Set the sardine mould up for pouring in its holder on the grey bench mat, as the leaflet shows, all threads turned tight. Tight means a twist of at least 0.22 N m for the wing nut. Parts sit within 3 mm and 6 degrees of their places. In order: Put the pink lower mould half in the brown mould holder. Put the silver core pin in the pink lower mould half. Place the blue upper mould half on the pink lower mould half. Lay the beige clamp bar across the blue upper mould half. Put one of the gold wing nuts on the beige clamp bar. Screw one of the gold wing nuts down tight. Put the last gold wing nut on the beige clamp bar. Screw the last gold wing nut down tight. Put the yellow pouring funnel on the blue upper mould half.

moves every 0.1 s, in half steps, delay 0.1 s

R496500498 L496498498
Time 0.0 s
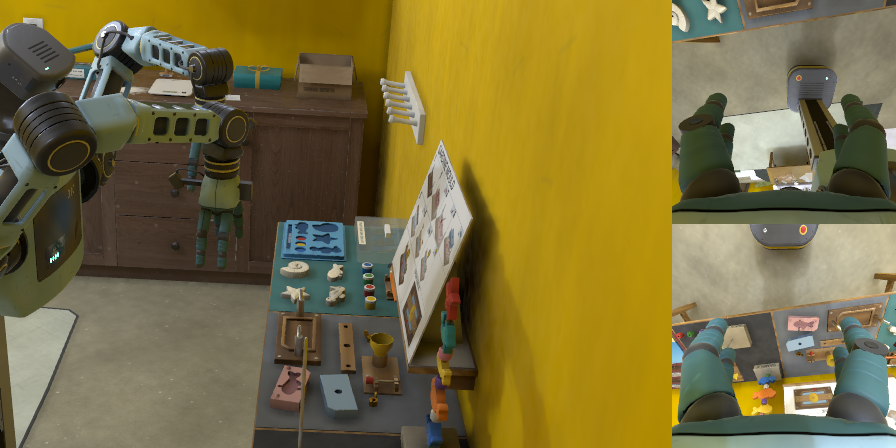C524 R458671605500600500512500599112t519434631i519566631m481566631r481434631e406606550 L445663671500600500488500401112t519566631i519434631m481434631r481566631e390615724

B501503500
B504511500
R500498500 L500500500 B508521500
B512532500
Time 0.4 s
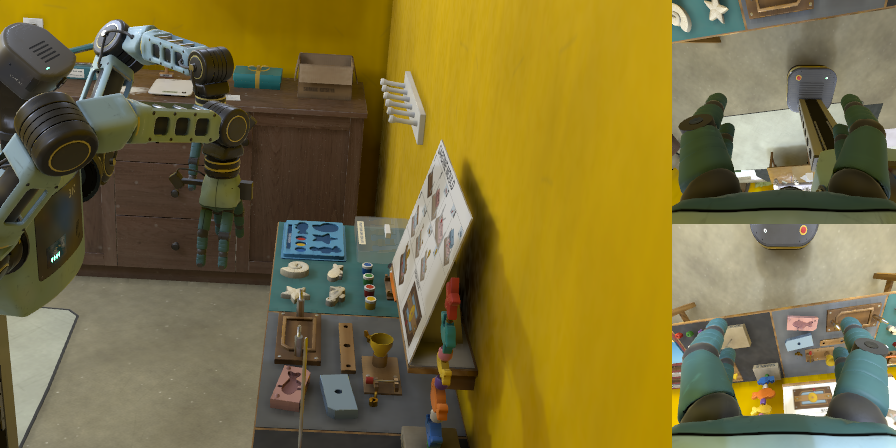C524 R459671606500600500512500599112t519434631i519566631m481566631r481434631e407606551 L445663672500600500488500401112t519566631i519434631m481434631r481566631e391615725

B515541501
B517549501
B520554501
B521558501
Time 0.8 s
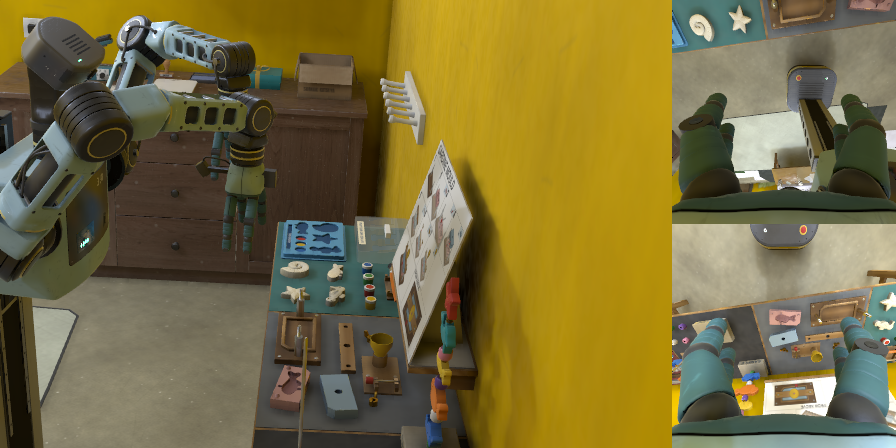C524 R469671625500600500512500599112t519434631i519566631m481566631r481434631e415606567 L455664691500600500488500401112t519566631i519434631m481434631r481566631e399615741

B522559501
B522559500
B521557500
B519553501
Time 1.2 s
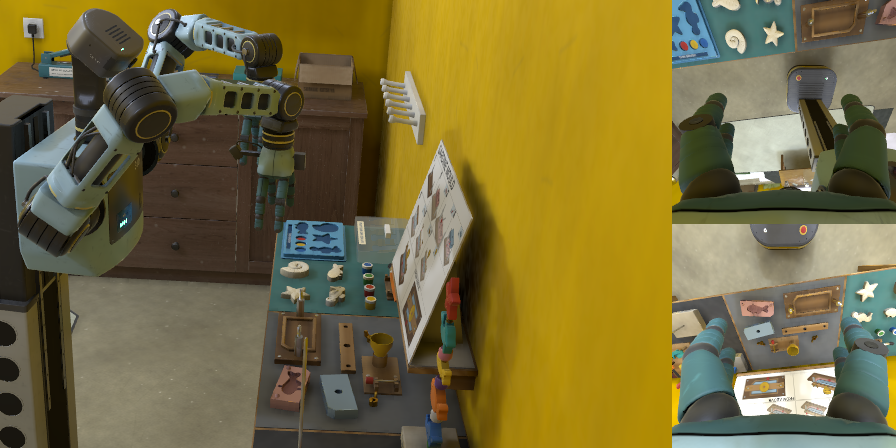C524 R481671649500600500512500599112t519434631i519566631m481566631r481434631e427606591 L467664715500600500488500401112t519566631i519434631m481434631r481566631e411615765

B517547501
R494498494 B514539501
B511530500
B507520500
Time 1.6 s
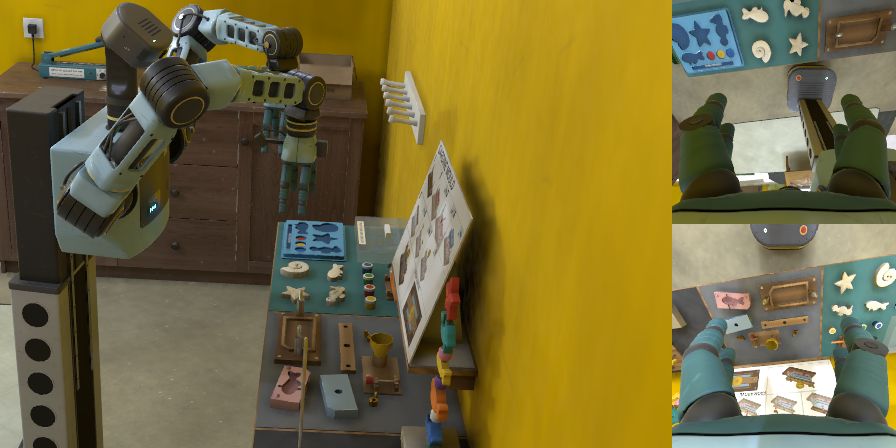C524 R490671668500600500511500599112t519434631i519566631m481566631r481434631e437606610 L476664734500600500489499401112t519566631i519434631m481434631r481566631e420615784

B503510500
hold
hold
L496498498
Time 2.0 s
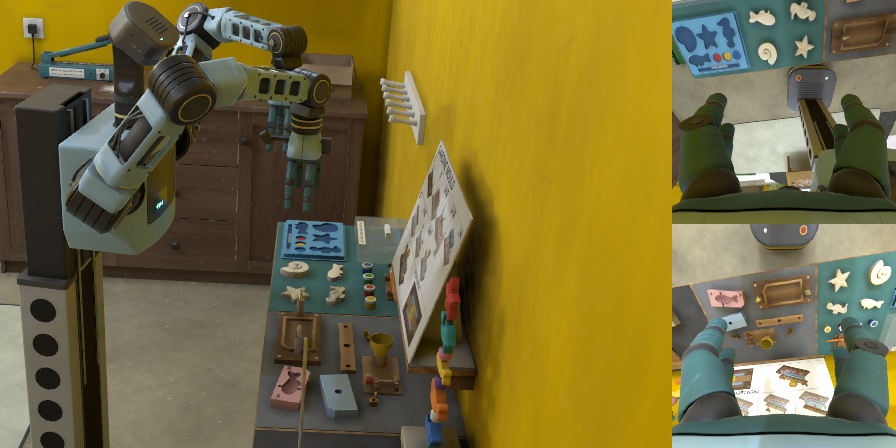C524 R492671671500600500511500599112t519434631i519566631m481566631r481434631e439606615 L478663737500600500489500401112t519566631i519434631m481434631r481566631e422614789

hold
hold
hold
hold
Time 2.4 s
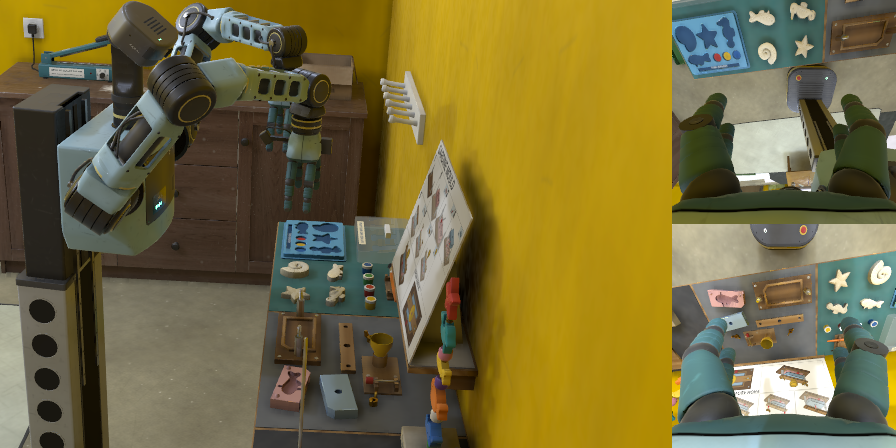C524 R492671671500600500511500599112t519434631i519566631m481566631r481434631e439606616 L478664737500600500489500401112t519566631i519434631m481434631r481566631e422615789

hold
hold
hold
hold
R498516482500486500500t500509500i500491500m500491500r500509500 L496498519
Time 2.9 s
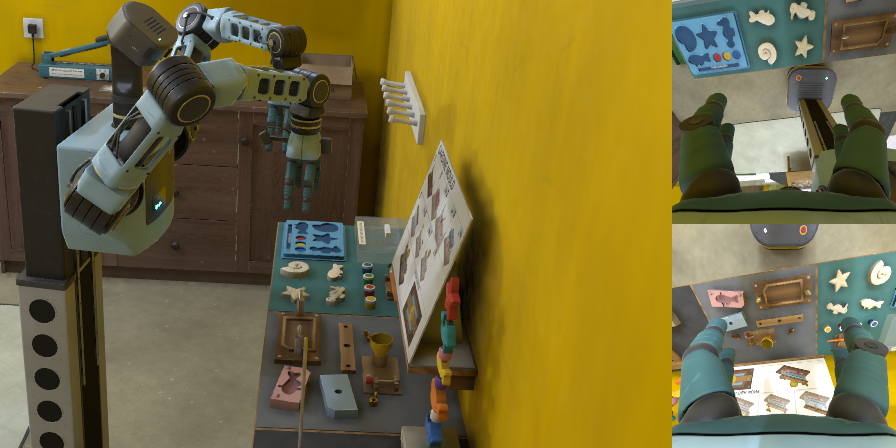C524 R492671671500600500511500599112t519434631i519566631m481566631r481434631e439606616 L477663737500600500489500401112t519566631i519434631m481434631r481566631e422615789

R497534463500470500500t500512500i500488500m500488500r500512500 L492496539
R498558439500452500500t500511500i500489500m500489500r500511500 L491496552
R500574421500438500500t500511499i500490499m500490499r500510499 L492496549
R499588409500426500500t500511500i500489500m500489500r500511500 L493498533
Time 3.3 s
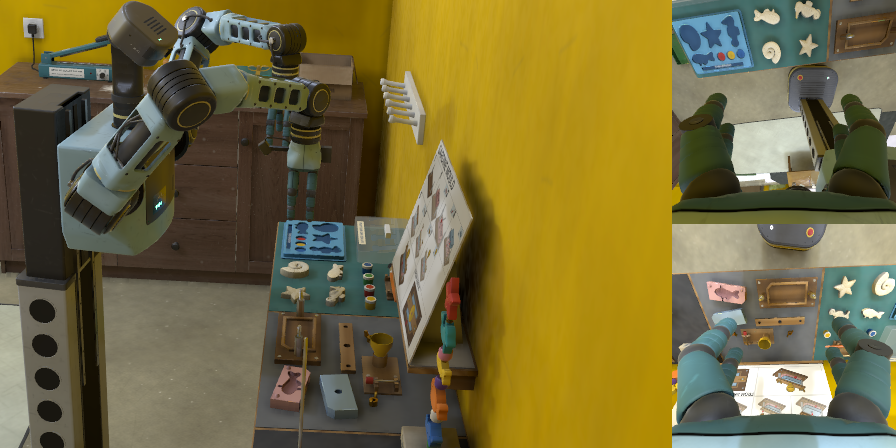C524 R492676666500600500497500600094t519445631i519555632m481555632r481445632e440607611 L477663742500600499489499401112t519566631i519434631m481434631r481566631e421619793

R499596402500420500500t500510500i500489500m500489500r500511500 L496498515
R499598397500416500500t500507500i500488500m500488500r500512500e513558407
R499598397500416500500t500503500i500497500m500497500r500503500e512574403 L497498499
R497598398500416500500t500510499i500487499m500487499r500513499e508590401
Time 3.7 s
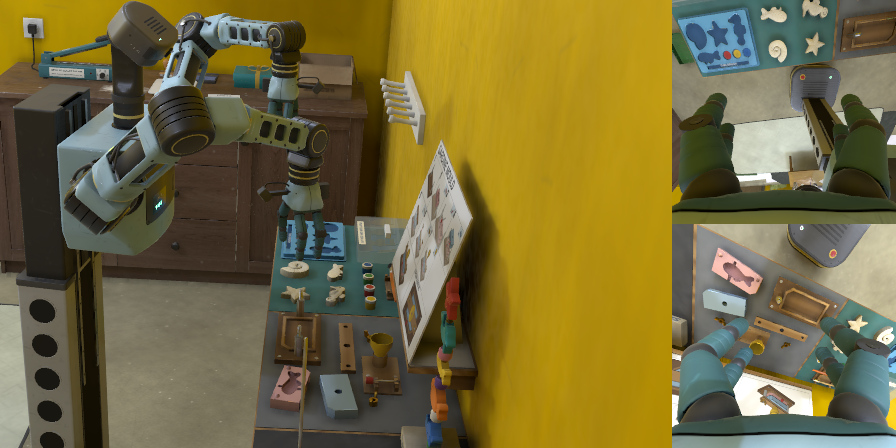C524 R492692650500600500453500588069t519457631i519543631m481543631r481457631e442615596 L477663747500600499489499401112t519566631i519434631m481434631r481566631e419622796

R498600400499416498500t500499500i500501500m500501500r500499500e501598405
R501600401499418498500t500498500e494600412
R500600403499420498500e487600422
R500600413499428498500e486592440
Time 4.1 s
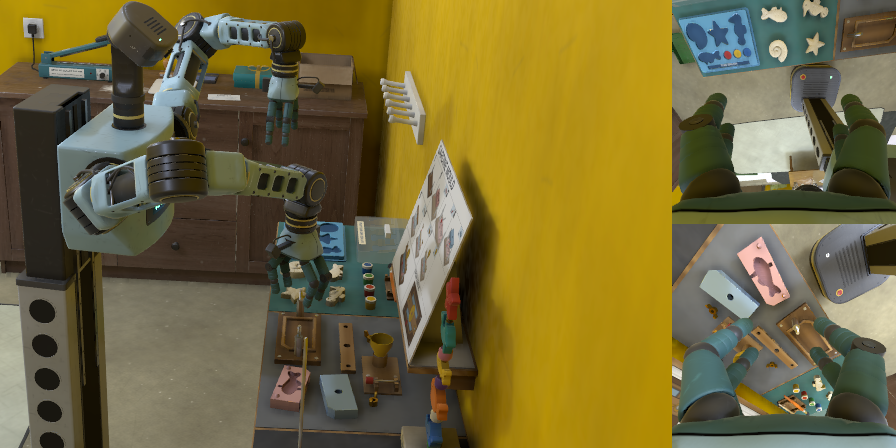C524 R493709633500600501416499554063t519460631i519539631m481539631r481461631e443631579 L477663747500600500489500401112t519566631i519434631m481434631r481566631e419622796

R499596426499440498500t500499500e485584452
R498582451499460498500e494562473
R498566472497478499500
R498540489
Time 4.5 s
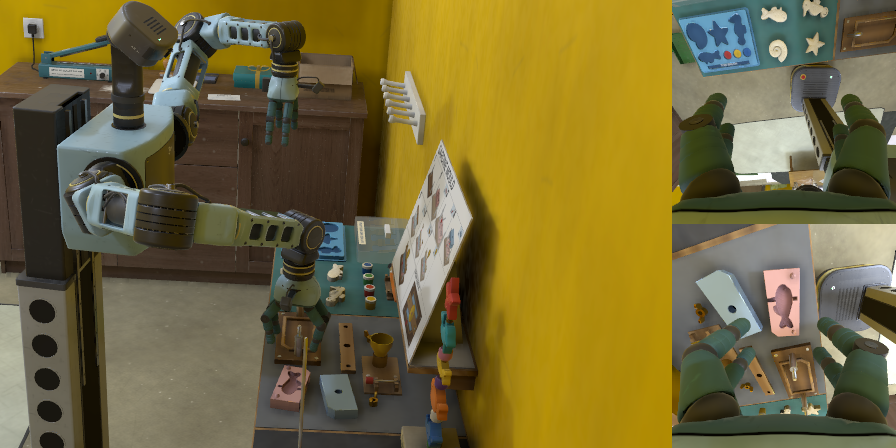C524 R493726620500600501402499519067t519458631i519542631m481542631r481458631e440646569 L477663746500600500489500401112t519566631i519434631m481434631r481566631e419622796

R498518497
hold
hold
hold
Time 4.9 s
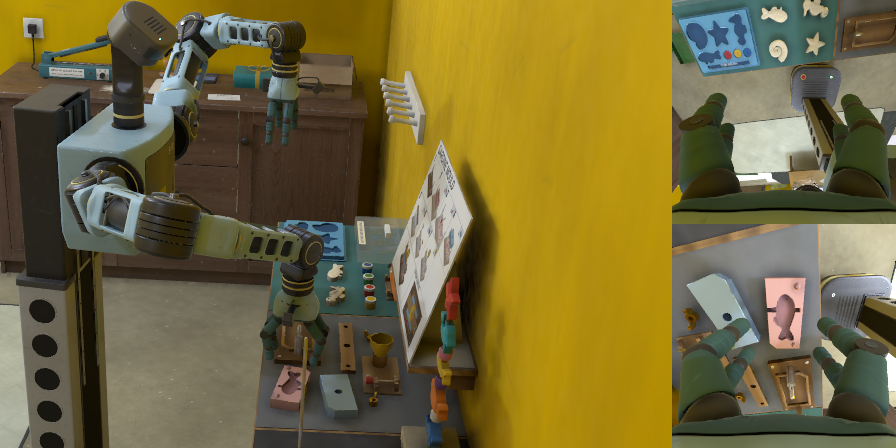C524 R493731618500600500401500516068t519458631i519542631m481542631r481458631e441648569 L477663747500600500489500401112t519566631i519434631m481434631r481566631e419622796

hold
hold
L496498501
hold
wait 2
